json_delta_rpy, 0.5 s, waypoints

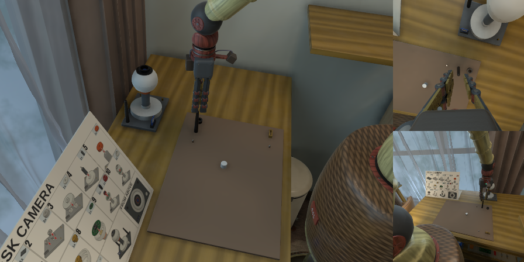R 523 -316 133, 1 0 -100, 12 -99 0, 28. Camera 541 537 829, -2 -72 -69, -100 -4 6

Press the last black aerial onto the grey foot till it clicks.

{"arm": {"position": {"x": 0.9, "y": -0.4, "z": -58.9}}}
